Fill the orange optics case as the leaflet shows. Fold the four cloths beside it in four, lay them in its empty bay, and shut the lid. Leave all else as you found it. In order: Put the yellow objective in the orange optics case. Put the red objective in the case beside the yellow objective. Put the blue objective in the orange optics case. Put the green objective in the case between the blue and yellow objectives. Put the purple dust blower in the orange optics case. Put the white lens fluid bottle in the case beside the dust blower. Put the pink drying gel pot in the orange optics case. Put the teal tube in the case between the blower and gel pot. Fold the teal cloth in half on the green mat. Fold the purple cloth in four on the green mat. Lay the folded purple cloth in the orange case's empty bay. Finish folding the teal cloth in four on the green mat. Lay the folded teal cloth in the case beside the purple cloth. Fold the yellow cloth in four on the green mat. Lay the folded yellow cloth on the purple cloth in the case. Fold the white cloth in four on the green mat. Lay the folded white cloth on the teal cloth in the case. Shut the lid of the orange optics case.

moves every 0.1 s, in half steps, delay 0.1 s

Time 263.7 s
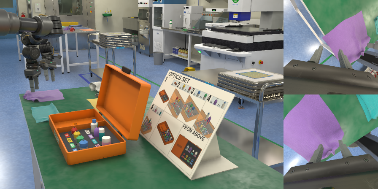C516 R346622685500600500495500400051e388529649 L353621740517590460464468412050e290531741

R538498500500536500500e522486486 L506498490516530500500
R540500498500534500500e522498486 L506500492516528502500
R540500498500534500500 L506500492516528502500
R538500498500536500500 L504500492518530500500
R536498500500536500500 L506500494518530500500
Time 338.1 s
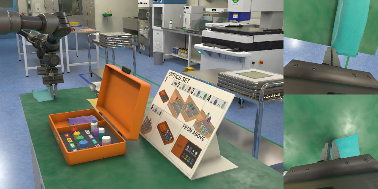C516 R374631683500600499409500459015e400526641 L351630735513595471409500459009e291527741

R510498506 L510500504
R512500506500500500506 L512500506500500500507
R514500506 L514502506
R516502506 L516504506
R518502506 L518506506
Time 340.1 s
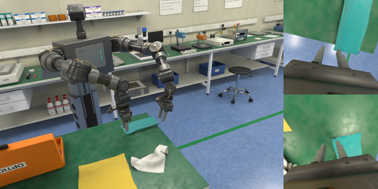C525 R463678507500600500458500591034e417575487 L520678530470595488459498591038e521580591

R466484505500470500500 L507498520508474512500
R464484505500466500500 L507496520508472514504
R462484505502466500500 L505496520510472514500
R462484505502466500500 L505498520510470514500
R462484505500466500500 L505498520508470514500
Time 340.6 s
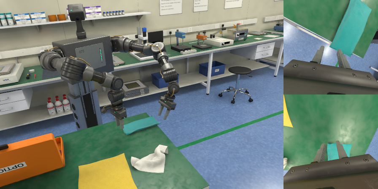C525 R455674508500600500436500577034e412569483 L522678534463592487441487579042e524582595

R462482503500466500500 L505498520508470514504
R464482503500466500500e486472492 L505498518509472516500
R462484503500464502503 L503500518509472516500
R462486501500466502500 L503500516508472514500
R462488501500466500500 L503502516510470514503
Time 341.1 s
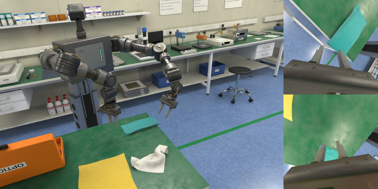C525 R444670509500600500413500550034e407563479 L523677540454587483423470557046e527585601

R466488499500466500500 L501504516511472516500
R464488499500466500500 L498504514511474516500
R464488499500466500500e473494483 L496506514513476518500
R464488497500466500500e469504479 L494508512515476517500
R464490495500466502503e471502481 L494508510515476519500
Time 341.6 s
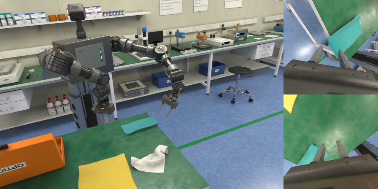C525 R435666509500600499402500520037e401559476 L523679544446582480418454532049e529589606

R464490497500466502500e476494487 L494508510515476519500
R466490497500466500500e476488489 L494510510515476517500
R466490497500466500504e476486489 L492512512515476517500
R464490497500466500500 L492512510515476519500
R464490497500466500505 L492512508515476519500
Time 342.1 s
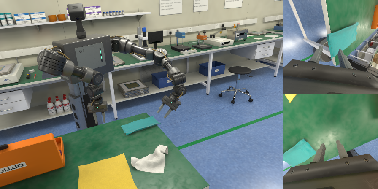C525 R425664508500600500401500488037e394558472 L521681547437575478423437506049e528595606

R466490497500468500500 L492512508515478519500
R470492497500472502500 L492512508515478519500
R478494499500480502500 L492512508515478517500
R486496500502488500500e484506493 L494510506513480516500
R494498500500494500500e490508492 L496506504508486510500
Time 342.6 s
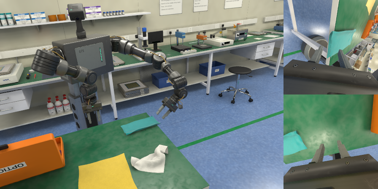C525 R418662508500600500406500465042e388556469 L519684548431567474435426484049e525602605

L496504502504492506500
L498502502502496504500
L500502502
hold
hold
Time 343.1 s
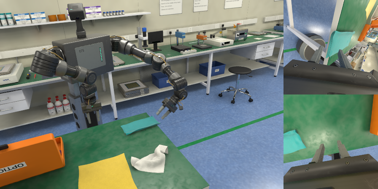C525 R417662508500600500407500463042e387557468 L519686549429564471441423476049e524604605

L496504500
L492510498
L486520498
L480526497
L474526495
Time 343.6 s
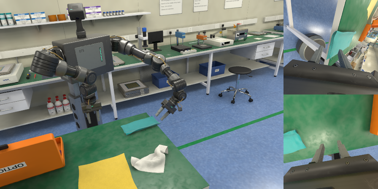C525 R417662508500600500407500463042e387557469 L517689549429564471441423476049e524605605

L472518491
L472508489
L472504489
L474500491
L476500491
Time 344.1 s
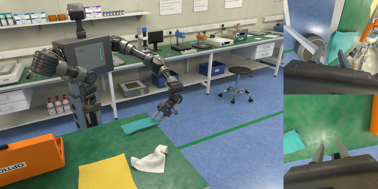C525 R417662508500600500407500463042e387557469 L509692546429564471441423476049e523609607

L482500493
L488500494
hold
hold
hold
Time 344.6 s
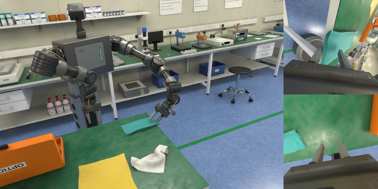C525 R417662508500600500407500463042e387557469 L506692545429564471441423476049e523610608

hold
L502494502500500500493
L502488502500500500485
L504486502
L504488502500500500478
L504490502
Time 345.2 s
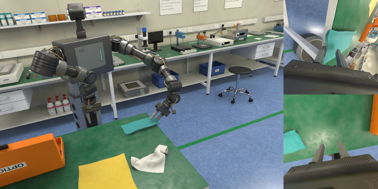C525 R417662508500600500407500463042e387557469 L506690545429564471441423476028e524609609

L504490502
hold
hold
L500500500500500500492
hold
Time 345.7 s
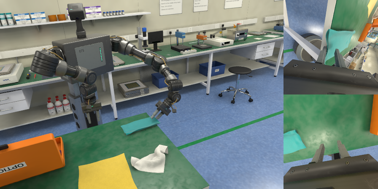C525 R417662508500600500407500463042e387557469 L507688545429564471441423476020e525608610

L500498500500500500492
L500500502
L502502502500500500496
L502504502
L502504500
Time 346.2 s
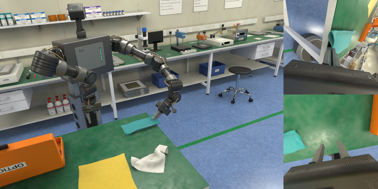C525 R417662508500600500407500463042e387557469 L507689546429564471441423476004e525608610

hold
hold
hold
L500500500500500500495
hold
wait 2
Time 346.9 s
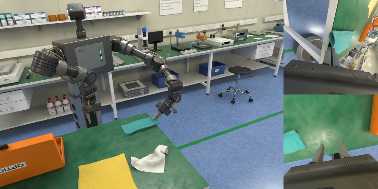C525 R417662508500600500407500463042e387557469 L508689546429564471441423476002e525608609

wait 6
L496496500502500496500
L492490498504500492500
L486482494507500484500
L480474493509500476500
L472468489511500472500
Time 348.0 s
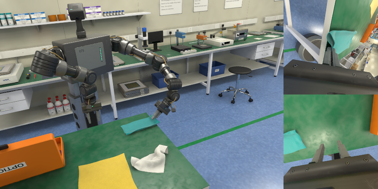C525 R417662508500600500407500463042e387557469 L506687545433569473436428474002e526607613

L470464487513500470500
L467464483513500468500e504480488
L465466481513500468500
L463466481513500468500
L463464481513500468500e492442442
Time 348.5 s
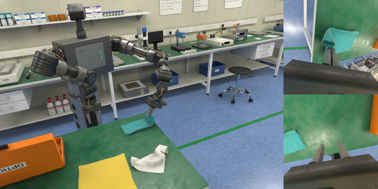C525 R417662508500600500407500463042e387557469 L498679541456588482419452467002e529602613

L463464483513500468500e485426426
L463462481515500467500e473420417
L461468483515500469500e461430411
L461476481513500470500e451434412
L461492481511502474500e443450416
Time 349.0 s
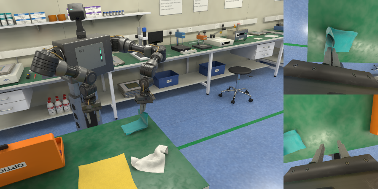C525 R417662508500600500407500463042e387557469 L488669536483598493409482463002e523584594

L459508481509502480500e441466428
L459520481507500482500e437480430
L461524481505500484500e440496440
L461524481505500484500e434496440
L461528483506500486500e432500442
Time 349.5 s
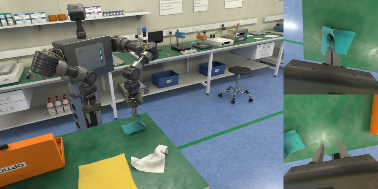C525 R417661507500600499407500463042e387557469 L478671531503600501407503463002e508576575

L463526483504500488500e438504454
L465526485504500492500
L470528487502500494500
L472528487502500496500
L474528487502500496500
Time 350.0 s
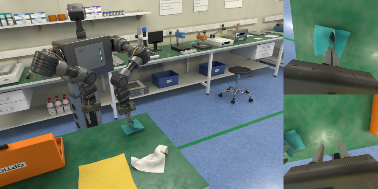C525 R417662508500600500407500463042e387557469 L468679527512599505408514463002e492579563

L476524489502500494500
L482516491
L488510496
L494506498
L500502500
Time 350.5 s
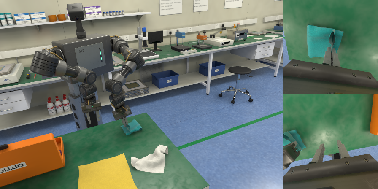C525 R417662507500600500407500463042e387557469 L463684524516599507409517463002e484584559

hold
hold
hold
hold
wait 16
L498500500500500498510
